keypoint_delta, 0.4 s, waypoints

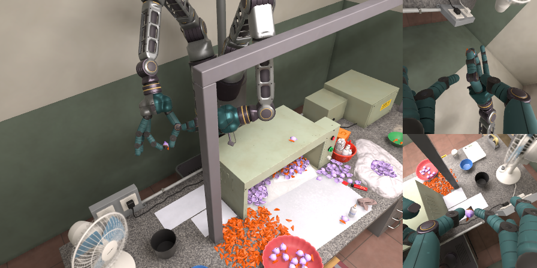R -229 890 1026, 16 84 -52, -99 10 -13, 24, tips 0 -28 231, 37 124 232, 0 24 234, -37 125 232. L -113 834 1061, -97 25 5, -22 -70 -68, 60, tips 0 46 232, 37 -164 207, 0 -43 235, -37 -164 206. Camera 1293, -4 63 77, 100 7 0

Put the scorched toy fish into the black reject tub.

R511585461463473453492467463t500511496i500500500m500482493r500500500 L534490497498496500502504504t500500500i500500500m500500500r500500500
